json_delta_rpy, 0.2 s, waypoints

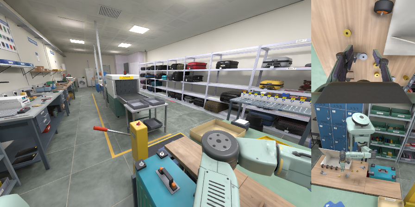R 562 -294 96, 0 1 -100, -94 33 0, 54. Base. Head 37 17. Camera 230 56 535, 76 58 -29, 61 -80 0

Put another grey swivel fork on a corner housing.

{"arm": {"position": {"x": -6.8, "y": -55.4, "z": 0.0}, "rotation": {"roll": -0.4, "pitch": -0.2, "yaw": 0.0}}, "base": {"forward": 0.1, "left": 0.0, "turn_left": 0.0}}
